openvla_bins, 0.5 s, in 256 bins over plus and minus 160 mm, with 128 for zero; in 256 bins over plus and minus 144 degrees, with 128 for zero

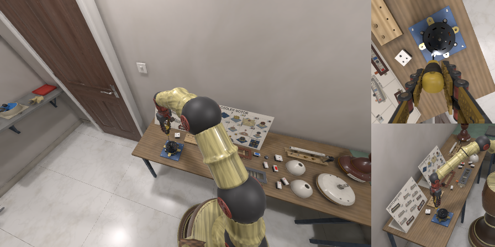R -137 42 908, 0 65 76, -66 57 -48, 31. Base. Camera 958, 0 -64 -77

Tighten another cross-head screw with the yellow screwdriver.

127 128 128 128 164 171 42 128 128 128
